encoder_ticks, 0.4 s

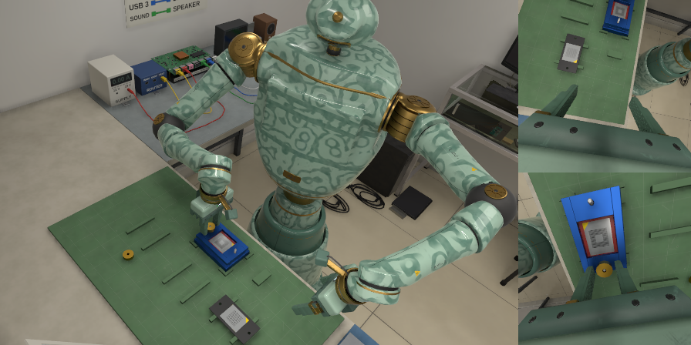R joints 55 26 -60 108 109 -139 -139, 426 -110 61, 0 -1 -100, 98 -19 0, 37. L joints 104 48 -111 85 148 -78 123, 514 220 142, -12 -48 -87, -97 24 1, 93. Torso joints 323. Base. Camera 1040 259 935, -68 -28 -68, -49 86 13
2676,2341,1370,3279,3283,468,464,37,3229,2597,789,3014,3737,1155,3450,93,323,0,0,2048

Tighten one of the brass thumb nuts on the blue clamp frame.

2699,2351,1340,3275,3275,511,744,0,3229,2597,789,3013,3737,1155,3449,93,324,0,0,2048
